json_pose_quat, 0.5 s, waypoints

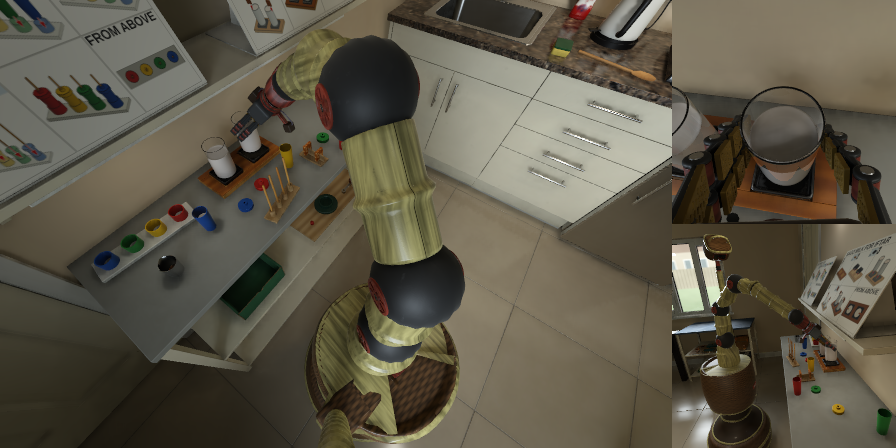R 750 -90 130, 65 28 -71, 40 -91 1, 66. Base. Camera 30 145 685, 40 -34 -85, -65 -76 0
{"arm": {"position": [0.750, -0.090, 0.130], "rotation": [0.077, -0.903, -0.192, -0.376], "gripper": 0.066}, "base": [0.000, 0.000, 0.000]}

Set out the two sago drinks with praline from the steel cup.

{"arm": {"position": [0.749, -0.092, 0.118], "rotation": [0.077, -0.903, -0.192, -0.377], "gripper": 0.056}}
